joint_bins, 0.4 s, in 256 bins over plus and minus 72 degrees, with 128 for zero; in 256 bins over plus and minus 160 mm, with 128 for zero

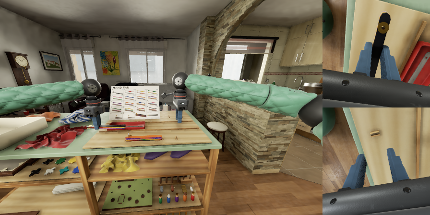R joints 107 29 -86 101 107 -98 -29, 720 -6 134, 0 0 -100, 98 22 0, 37. L joints 133 70 -117 115 108 -96 -35, 636 430 103, 0 1 -100, 98 21 0, 16. Torso joints 465. Camera 153 16 371, 95 13 -29, 13 -99 0

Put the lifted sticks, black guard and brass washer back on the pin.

128 128 128 128 128 128 128 85 126 116 128 130 132 136 139 25 129
